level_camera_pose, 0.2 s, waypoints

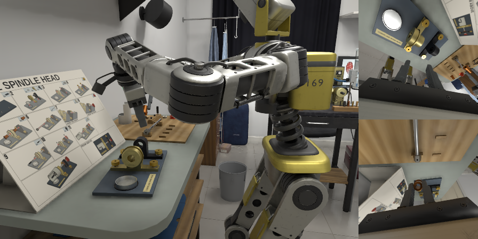R -146 226 1061, -11 87 -48, 99 10 -6, 21. L -115 189 727, 12 93 35, -31 -30 90, 42. Base. Camera 1229, -1 26 97, 100 2 0
R464556515489587452599510494021 L471547432512593535469470590042 B500500500

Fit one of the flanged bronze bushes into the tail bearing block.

R465555500490575435598498483000 L468546441518589542442475577042
